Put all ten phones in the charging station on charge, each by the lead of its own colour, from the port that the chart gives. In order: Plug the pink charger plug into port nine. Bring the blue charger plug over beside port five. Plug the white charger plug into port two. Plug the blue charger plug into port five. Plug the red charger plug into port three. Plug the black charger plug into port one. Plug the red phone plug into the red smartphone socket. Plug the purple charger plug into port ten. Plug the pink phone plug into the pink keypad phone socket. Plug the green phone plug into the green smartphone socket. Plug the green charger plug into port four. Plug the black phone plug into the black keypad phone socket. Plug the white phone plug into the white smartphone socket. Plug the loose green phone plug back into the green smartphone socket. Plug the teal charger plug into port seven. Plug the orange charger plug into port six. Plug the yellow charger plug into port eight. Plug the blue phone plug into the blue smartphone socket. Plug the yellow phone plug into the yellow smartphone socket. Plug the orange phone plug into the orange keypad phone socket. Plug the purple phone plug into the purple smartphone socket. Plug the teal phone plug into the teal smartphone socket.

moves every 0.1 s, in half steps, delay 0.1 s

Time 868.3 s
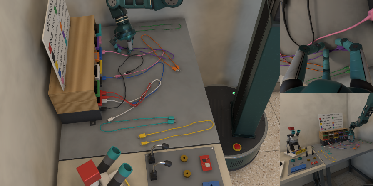C552 R468765521500600499454501589027t500485653i532518654m488507652e522691523

R500492500
R500486500501500502500
R499482504501500513500
R498484508502500523500
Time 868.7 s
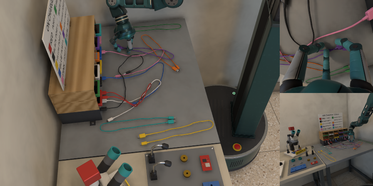C552 R468763522498600500454499589027t500485653i532518654m488507652e525694523

R497484510502500530500
R499484510501500532500
R499484510501500532500
R498484508501500527500
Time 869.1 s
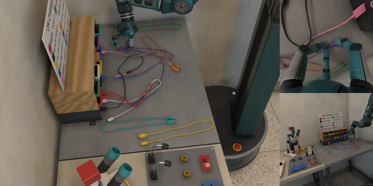C552 R467759524477597501455489589027t500485653i532518654m488507652e538702521

R498490506501500517500
R498496501500500506500
hold
hold
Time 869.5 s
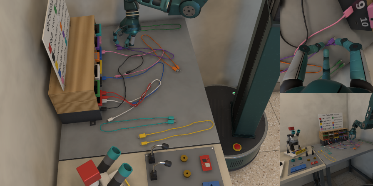C552 R466757524467594501457484589027t500485653i532518654m488507652e541704521

Ri496498499
Ri494497499
Ri495497499
Ri497498499
